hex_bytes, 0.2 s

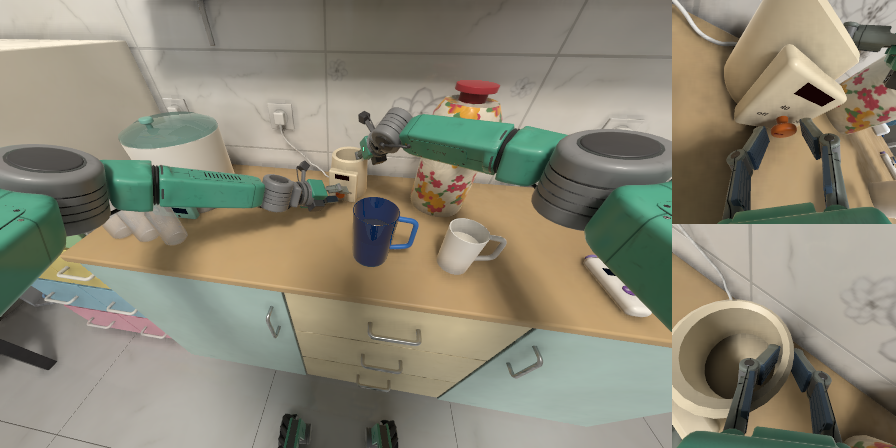R 90 324 681, -18 64 75, 95 -8 30, 13. L 10 399 575, 72 41 56, 60 -77 -21, 41. Camera 440, 0 67 74, 100 0 0

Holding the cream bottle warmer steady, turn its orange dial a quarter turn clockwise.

800801800800800800EDB7FD804822800800800A65
